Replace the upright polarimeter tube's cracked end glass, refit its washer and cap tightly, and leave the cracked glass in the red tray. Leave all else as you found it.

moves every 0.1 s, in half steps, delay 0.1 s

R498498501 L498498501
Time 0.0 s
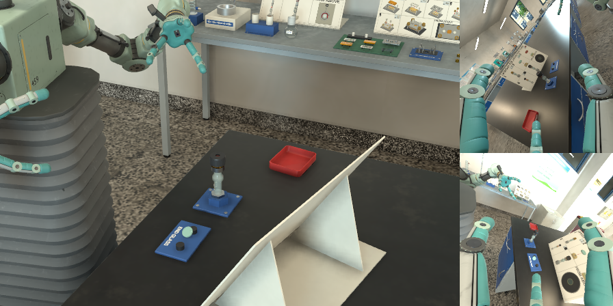C530 R410619482572512568569503427142t500418647i571541647m429541647e352675466 L467631610514519403404527492142t500582647i571459647m429459647e422667703

B499505500
B498517500
L498498507 B496532500
B494546500
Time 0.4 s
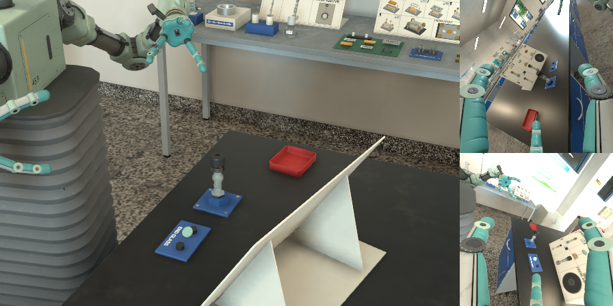C530 R410620486572512569569503427142t500418647i571541647m429541647e352675472 L467630614514520403404527492142t500582647i571459647m429459647e422667709

B493555500
B493558500
B493554500
B494545500
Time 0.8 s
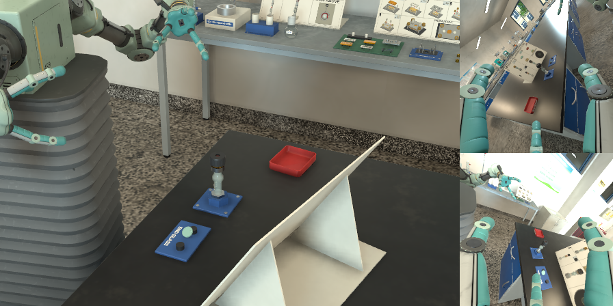C530 R411619513572513568569502427142t500418647i571541647m429541647e353675495 L469631641514519403404527492142t500582647i571459647m429459647e423667732

R497502488 B496531500
B498514500
hold
hold
